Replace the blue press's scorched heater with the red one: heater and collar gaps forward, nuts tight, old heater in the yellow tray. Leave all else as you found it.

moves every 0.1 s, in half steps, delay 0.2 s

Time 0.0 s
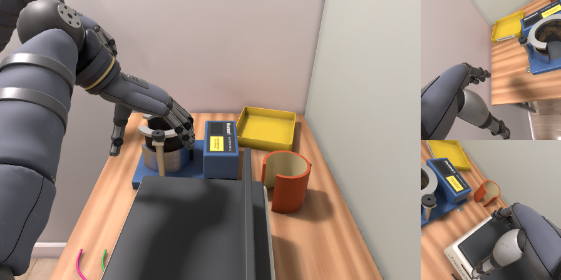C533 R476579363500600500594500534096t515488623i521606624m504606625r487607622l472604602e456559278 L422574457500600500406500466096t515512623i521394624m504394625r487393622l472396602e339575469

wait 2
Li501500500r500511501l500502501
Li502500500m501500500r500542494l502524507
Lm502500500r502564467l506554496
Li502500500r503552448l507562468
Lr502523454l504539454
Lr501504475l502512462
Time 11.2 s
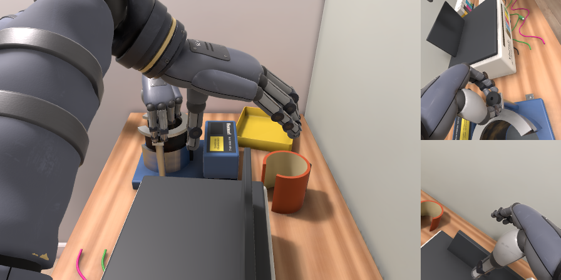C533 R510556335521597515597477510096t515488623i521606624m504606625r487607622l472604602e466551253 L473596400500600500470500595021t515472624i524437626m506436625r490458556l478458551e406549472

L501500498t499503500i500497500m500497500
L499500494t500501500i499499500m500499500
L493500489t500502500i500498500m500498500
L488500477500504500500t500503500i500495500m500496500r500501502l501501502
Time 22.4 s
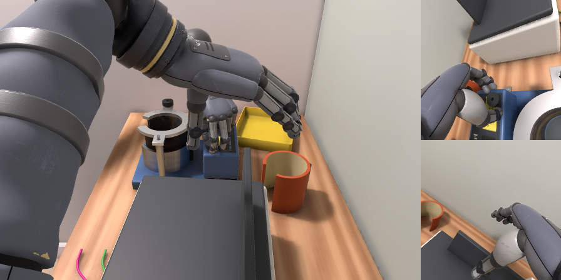C533 R510556335521597515597478510096t515488623i521606624m504606625r487607622l472604602e466551253 L502605405500600500455500589036t515479624i524428626m506428625r490460565l479461559e424553464

L480430525500514500500
L461440548500516500500
L443458570500518500500e447494526
L436476582500520500500e437500529
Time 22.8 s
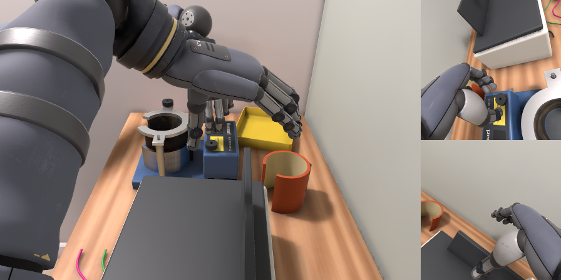C533 R510556335521597515597478510096t515488623i521606624m504606625r487607622l472604602e466551253 L499593409500600500463500593036t515479624i524428626m506428625r490460566l479461559e423550465

L433490585500520500500e433508528
L432498586500520500500e437510523
L434506583502518501500
L441510575500518503500
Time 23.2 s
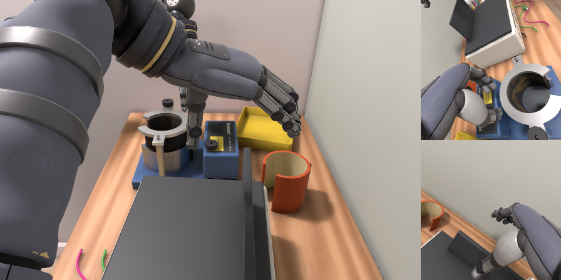C533 R510556335521597515597478510096t515488623i521606624m504606625r487607622l472604602e466551253 L485588426501600500477500597036t515479624i524428626m506428625r490460566l479461559e410550471

L456518557500514503500
L476526532502510501500
L490530512502506501500t500495500i500506500m500505500
L497530503500506500500
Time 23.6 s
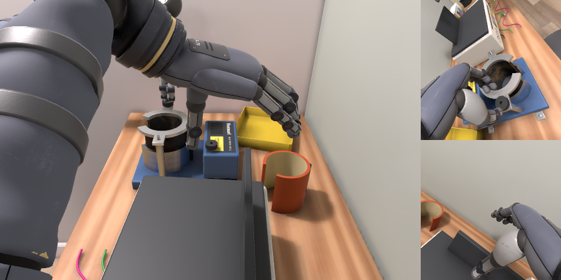C533 R510556335521597515597477510096t515488623i521606624m504606625r487607622l472604602e466551253 L474591440501600500488500599036t515479624i524428626m506428625r490460566l479461559e399553474

L500524500500504500500t500495500i500506500m500505500
Lt500495500i500506500m500506500
Lt500496500i500506500m500505500
Lt500498500i500502500m500501500
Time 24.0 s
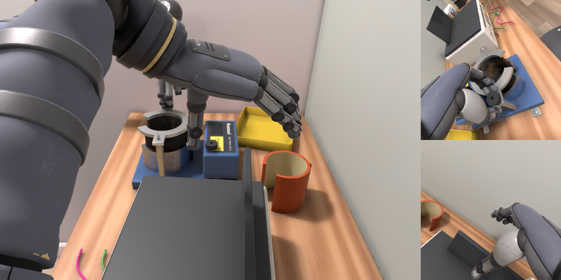C533 R510556335521597515597478510096t515488623i521606624m504606625r487607622l472604602e466551253 L473596441500600500492500600026t515474624i524434626m506433626r490460566l479461559e398554474

Lt501484495i498508497m500507496r500500499l500500499
L500500500500492500500t503468487i497516493m499515492r500500497l500500498
L500500500500478500500t505457478i496522490m499521489l501500497
L500498500500450500500t504465484i497519493m499517492r500500497
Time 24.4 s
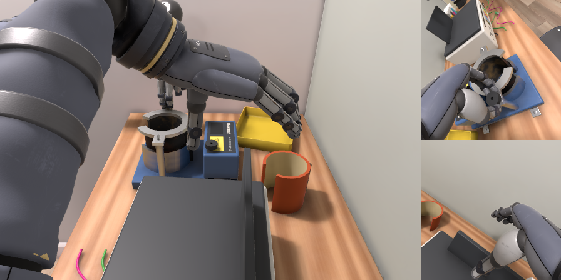C533 R510556335521597515597478510096t515488623i521606624m504606625r487607622l472604602e466551253 L473596440500600500491500600021t516472624i524437626m506435625r490460566l479461559e398554474

L500498500500416500500t503469487i497516494m499516493r500500497l501499497
L500498500500398500500t503472489i498515495m499514495
L500498500498398499500t502477492i498513496m499512496r500500497l500500498
L502498501498410499500t501482494i499510497m499509497r500500497l500500498
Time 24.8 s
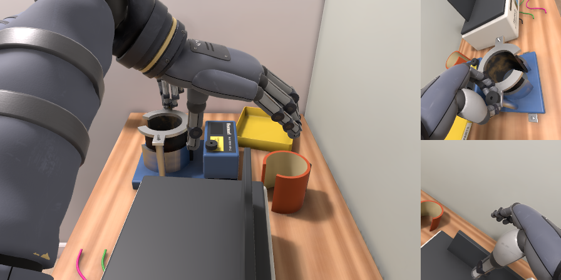C533 R510556335521597515597478510096t515488623i521606624m504606625r487607622l472604602e466551253 L473596440500600500448500586019t516470624i524437625m506435625r490460562l479461555e389556475

L502498501498432499500t501485495i498509497m499508497l500500498
L502498501500456500500t500488497i498507498m500507498r500499497l500499498
L502498501500478500500t500489497m500507497
Lt501486496i499508498l500499499
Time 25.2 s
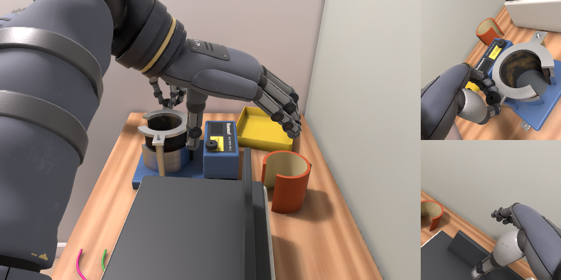C533 R510556335521597515597478510096t515488623i521606624m504606625r487607622l472604602e466551253 L473596440501600500410501543020t516471624i524437626m506435625r491460559l479460553e377557475

Lt501485495m500507497r499499499l500499499
Lt501483495i499508497m500508497
Lt500489497i499505498m500505498
Lt500498500i499501500m500501500r501500500
L500500503502498501500t500501500i500499500m500499500l500501501
L502500501t500503500i500498500m500498500
L503500497t500501500i500500499m500500499
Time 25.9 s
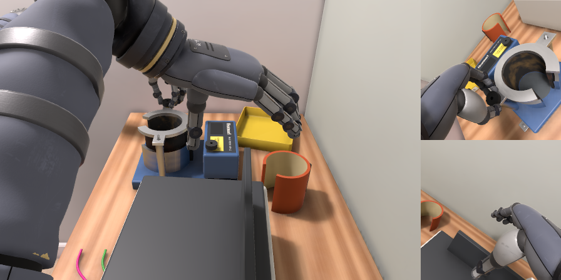C533 R510556335521597515597478510096t515488623i521606624m504606625r487607622l472604602e466551253 L473596440501600500407501538022t516472624i524436626m506435626r490458557l478459551e376557475

L504500493t500501500i500499500m500499500
L507500482500502500500t499504500i500494500m500496500r499501502l501500502
L518500466500510500500r500503503l501502503
L531500459500516500500r499501506l501501505
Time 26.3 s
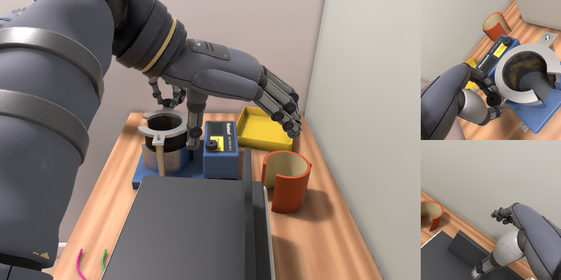C533 R510556335521597515597477510096t515488623i521606624m504606625r487607622l472604602e466551253 L474596440500600500407500537027t516476625i524435625m506433625r491459557l478460552e378557475

L546500476500518500500i499499500r500500504l500501503
L548500501500518500500t499493499r500500503l500500502
L531500531500518500500t494491499r500500502l500500502
L501502550500520500500t491495499r500500502
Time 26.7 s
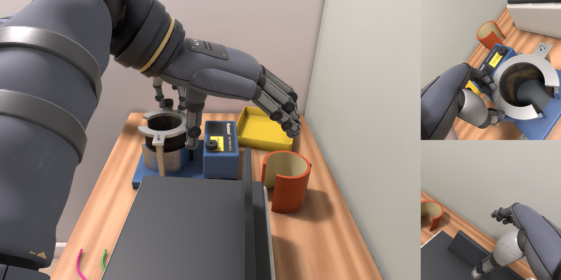C533 R510556335521597515597477510096t515488623i521606624m504606625r487607622l472604602e466551253 L481596433500600500412500547038t522483625i524429625m506430625r490460562l479461557e388556475

L465504546500520500500t492500500
L444504527500518500500t495505500r500500502l500500502
L445502494500518500500t499508501
L464500465499520502500t503508501
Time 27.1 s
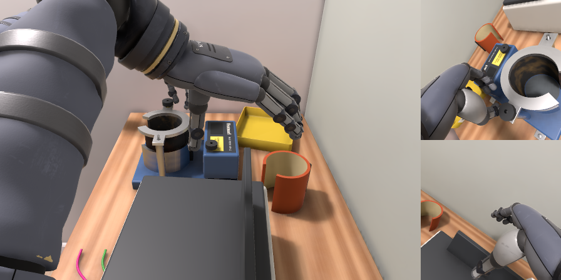C533 R510556335521597515597478510096t515488623i521606624m504606625r487607622l472604602e466551253 L481596440500600500418500557025t512469623i523430625m506430625r490460564l479461558e386556476

L498500449499518502500t504505501
L528500450500518500500t506501501
L545500470500518500500t505496501
Re499500502 L548500498500518500500t500491500e553488495
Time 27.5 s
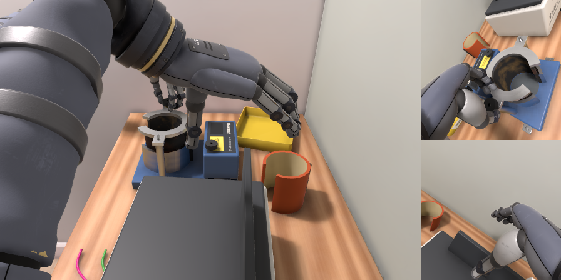C533 R510556335521597515597477510096t515488623i521606624m504606625r487607622l472604602e466551253 L474596436500600500426500567039t511483624i523430625m506430625r491460566l478461560e383556476

L531502531500518500500t494490499
L505502553500518500500t491496499
L470504553500520500500t492502500
L450504536500520500500t495508502
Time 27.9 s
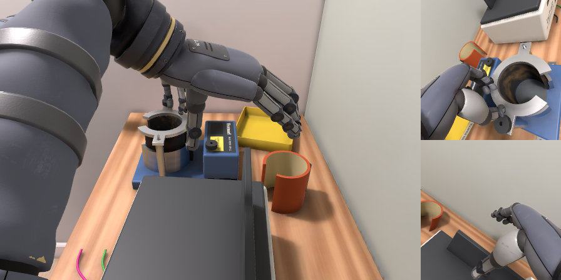C533 R510556335521597515597477510096t515488623i521606624m504606625r487607622l472604602e466551253 L482595433500600500435500576029t521473624i523430625m506430625r490460566l478461560e393555475

R496498502 L445502504500518500500t500511503
L459500469500518500500t505510502
L492500447500518500500t506505501
L522500445500518500500t506501500
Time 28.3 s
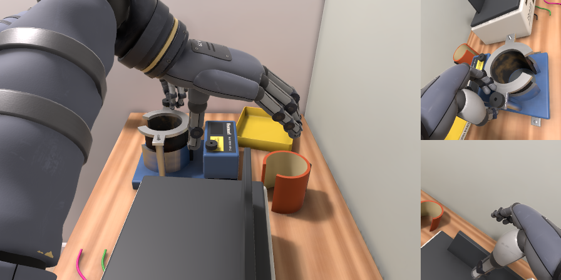C533 R510556336521597514597478510096t515488623i521606624m504606625r487607622l472604602e466551253 L474596440500600500446500584031t508476624i523430625m506430625r491460566l478461560e387555475

L542500467500518500500
L545500498500518500500t499493499
L533500535500518500500t493493499
L507502558500518500500t491499500
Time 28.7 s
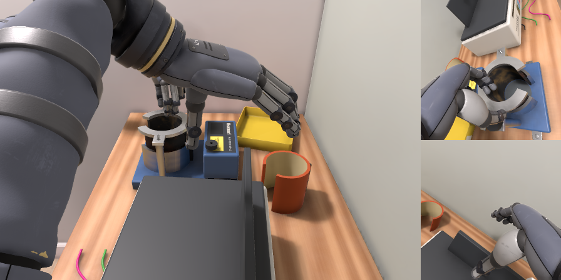C533 R510556335521597515597477510096t515488623i521606624m504606625r487607622l472604602e466551254 L475596430500600500458500591039t523484625i523430625m506430625r491460566l479461560e393555475

L477504559500518500500t491506501
R497498503 L456506541500518500500t495513502
R495496503 L447504508500518500500t501515503
L456500472500518500500t506510502
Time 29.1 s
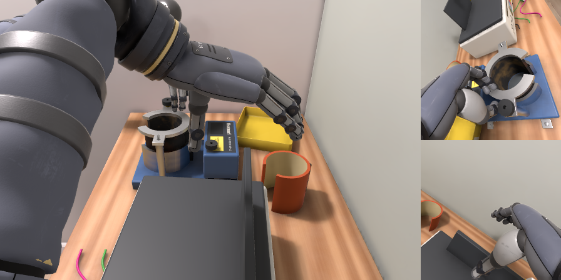C533 R511556335521597515597478510096t515488623i521606624m504606625r487607622l472604602e466551253 L477595438501600500472500596024t508469622i523430625m506430625r491460566l478461560e395555475

R498500496 L486498447500518500500t506504501
Re498502499 L516500446500518500500t505500500e539490493
L535500464499516502500t503495499
R503500500 L543500494500516500500t497492499
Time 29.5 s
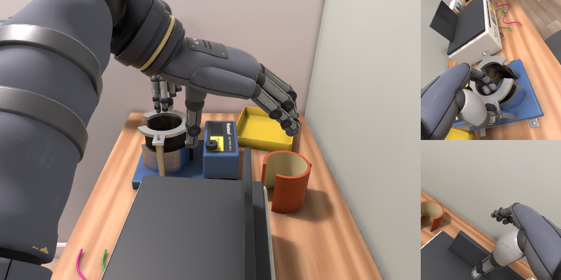C533 R510556336521597515597477510096t515488623i521606624m504606625r487607622l472604602e466551254 L470595434501600500483500599041t514486625i523430625m506430625r491460566l479461560e394555475

L538500526500516500500t492494499
L523502550500516500500t490500500
L497504560500516500500t492505501
L471504554500516500500t496509502
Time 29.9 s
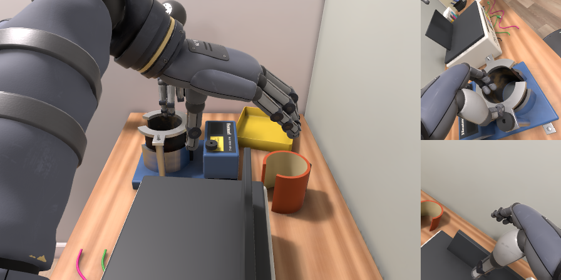C533 R510556335521597515597477510096t515488623i521606624m504606625r487607622l472604602e466551253 L477595430500600500495500600028t520472623i523430625m506430625r491460566l479461560e404554473

L455500530500514500500t500509502
R497498500 L457498506500512500500t502505501
R500500497 L481498505500508500500t503500500
L504500511t503498500
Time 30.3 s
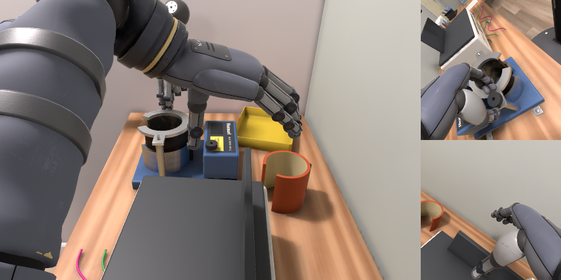C533 R510556336521597514597478510096t515488623i521606624m504606625r487607622l472604602e466551253 L473596440500600500507500600034t511478624i523430625m506430625r491460566l479461560e401554473

L519500508t503497500
L522500502t502494500i500505500m500505500
L514500499t501494500
L505500497501498498500t500494500i500505500m500505500
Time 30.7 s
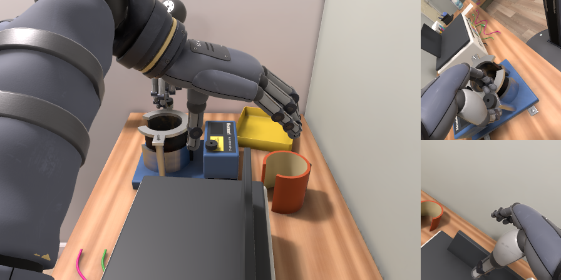C533 R510556335521597515597478510096t515488623i521606624m504606625r487607622l472604602e466551253 L472595441500600499510501599033t515477625i523430625m506430625r490460566l479461560e402554473

Lt500495500i500505500m500505500
Lt500500499i500505500m500501500
Lt500497499i500501499m500501499
Lt500491498i500503499m500503498r500499499l500500499
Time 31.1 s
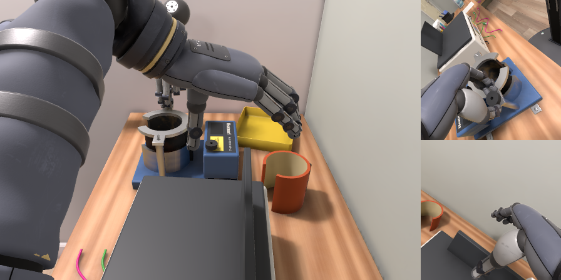C533 R510556335521597515597477510096t515488623i521606624m504606625r487607622l472604602e466551253 L474595440501600500509500600023t515473625i524435626m506435626r491460566l479461560e402554473

L500500500500496500500t501484496i499505498m500507497r500500497l501500497
L500498500500482500500t502478493i499510497m499510496
L498498499500458500500t502478493m499511496r500500497l501499497
L498500499500426500500i498511497r500500497l501499497
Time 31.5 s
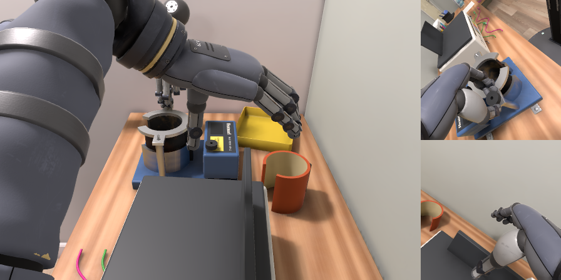C533 R510556335521597515597478510096t515488623i521606624m504606625r487607622l472604602e466551253 L474595441501600500508500600022t515472624i524436625m507435625r491460565l479461559e402554473

L498500499500400500500m500511496
L499498502500392500500t502478493r499500497l500500498
L500498500500392500500t502476491i498512496m500512495r499500497l500500498
L500500500498398499500t502475491m499513495l500500498e440510500
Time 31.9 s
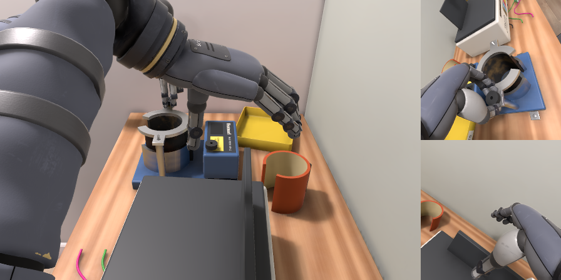C533 R510556335521597515597478510096t515488623i521606624m504606625r487607622l472604602e466551253 L473596441500600501460499592020t516471624i524436625m506435625r491460561l479460555e390555475

L500500500498404499500t501477492m499512495r500499498l500499498
L500498500498406499500t501479492i499511496
L500498500500404500500
L500500500500402500500t501480493i499510497m500511496r500499499l500499499
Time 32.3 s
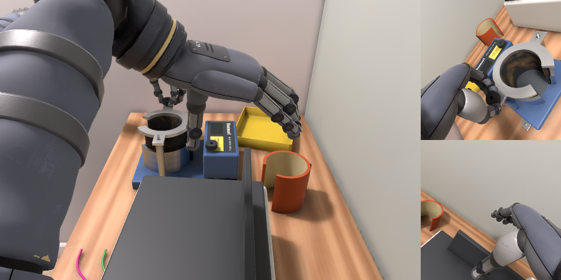C533 R510556335521597515597478510096t515488623i521606624m504606625r487607622l472604602e466552254 L473595440500600500408500540020t516470624i523436625m506435625r490460558l479460553e377557475

L502500501500400500500
L502498501500396500500t501479493i498511497r500499499l500499499e574492498
L500496500500392500500r500499499
L500496500500394500500
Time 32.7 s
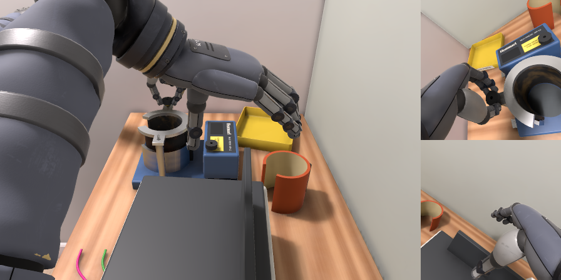C533 R510556335521597515597478510096t515488623i521606624m504606625r487607622l472604602e466551254 L473595440500600500404500471020t516470624i524436625m506435625r490459557l478459552e381557476

Re499502502 L500498500500420500500t501480494r499498499e582480485
L502496501500450500500
L499494502500476500500
L497500500t501480494i498508497m500509496
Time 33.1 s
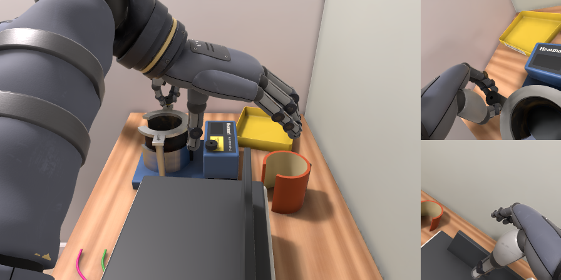C533 R510556335521597515597478510096t515488623i521606624m504606625r487607622l472604602e466551253 L474595440501600500450500414020t515471624i524437625m506435625r490457556l478458551e402553473

Lt501481494
hold
L500498500
L500490500500508500500t501480494
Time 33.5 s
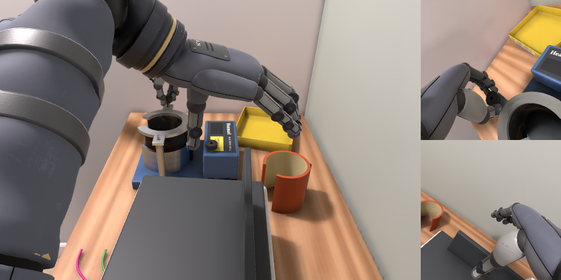C533 R510556335521597515597477510096t515488623i521606624m504606625r487607622l472604602e466551253 L473594440501600500456500410020t515471624i524437625m507435625r490457556l478458551e403553473

L501480498500514500500
L509476495500520500500
L527478489500526500500
L552486478500540500500
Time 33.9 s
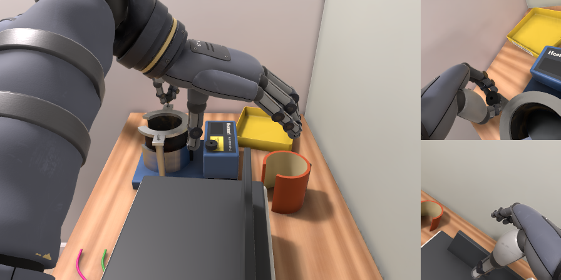C533 R510556335521597515597478510096t515488623i521606624m504606625r487607622l472604602e466551253 L474592440500600500449500414020t515471624i523437625m507435625r490457556l478458551e402552473

L574492467500554500500
L589496461500564500500
L593502460500568500500e536494488
L589514461500566497500e534494487
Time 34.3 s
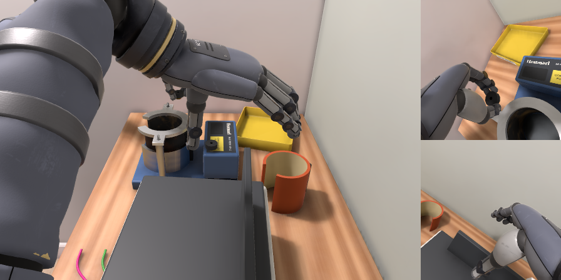C533 R510556335521597515597477510096t515488623i521606624m504606625r487607622l472604602e466551253 L484589436500600500429500430020t515471624i523437625m507435625r490457556l478458551e405552472

L578528465500562497500
L557548475500558497500
L540560483498550499500
L522556492498538499500
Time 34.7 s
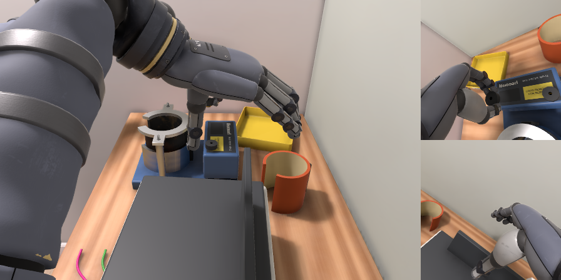C533 R510556335521597515597478510096t515488623i521606624m504606625r487607622l472604602e466551254 L504593428500600500403500476020t515471624i523437625m507435625r490457556l478458551e414552469

L508546496498526499500t501486496i499506498m499508497
L500536500501514498500t500496499i500502499m500502499
L497528500t500501500i500499500m500499500
L498514499t500502500i500498500m500498500
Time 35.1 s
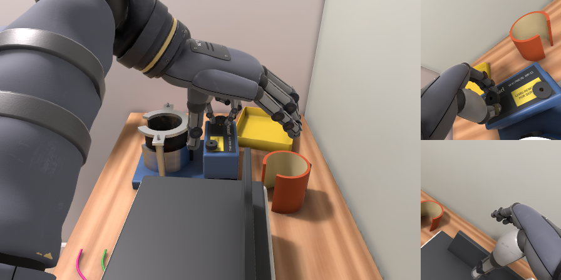C533 R510556335521597515597478510096t515488623i521606624m504606625r487607622l472604602e466551254 L508604426500600500400500501020t515471624i523437625m507435625r490457556l478458551e415556469

Lt500503500i500496500m500497500
L500500500t500504500i500495500m500495500
Lt500507500i500493501m500493500r500501502l500500503
Lt500505500i500494501m500495500r500502506l501502505
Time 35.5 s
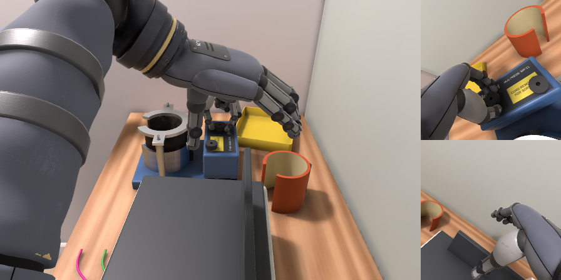C533 R510556335521597515597478510096t515488623i521606624m504606625r487607622l472604602e466551254 L508607426500600500400500502025t515474624i524435625m507433625r490457556l478458551e414556469

Lm500498500r500502504l501503505
L500496500t500498500i500501500m500503500r500502506l501502505
L500484500r500501505l500500503
L498470499r500501505l500500502
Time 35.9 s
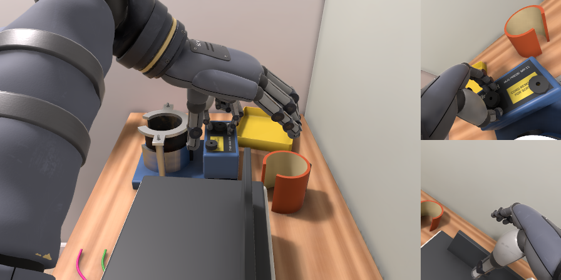C533 R510556335521597515597478510096t515488623i521606624m504606625r487607622l472604602e466551254 L508607426500600500400500502038t515479624i524428626m507426625r490459560l478460555e414556469

L493448496r500500502l500500502
L481434495r500500501
L456442487l501500501
L431464480
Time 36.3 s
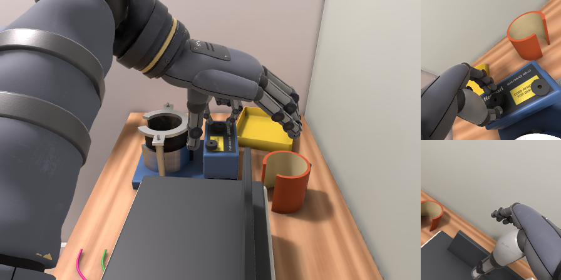C533 R510556335521597515597478510096t515488623i521606624m504606625r487607622l472604602e466551254 L507601426500600500400500502033t515477624i524429626m507430625r490460565l478461559e414555469

L418488477
L420506478
L445520486
L474530491t500496500i500505500m500504500
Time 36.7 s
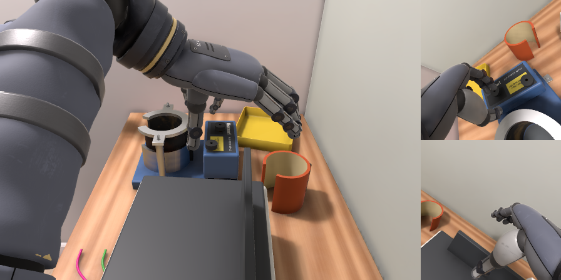C533 R510556335521597515597478510096t515488623i521606624m504606625r487607622l472604602e466551254 L495592422501600501400501502033t515477624i524429626m507430625r490460566l479461560e406554472

L493532496499500502500t500496499i500503499m500502499
L498526499t501489498i499506499m499505499r500500498l500500498
L500514500t500496500i500505500m500505500r500500501l500501500
L500506500i500503501m500504501r500500501
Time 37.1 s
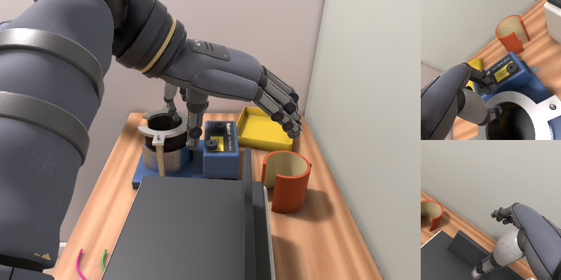C533 R510556335521597515597478510096t515488623i521606624m504606625r487607622l472604602e466551254 L487598420500600500400500502026t515474624i524433625m507432625r490460566l479461559e401555473

L500502500t499505501i501503501m500504501l500500501
L500502500i500505500m500505500
L500502500i500506500m500505500
Li500507500m500506500e498494499
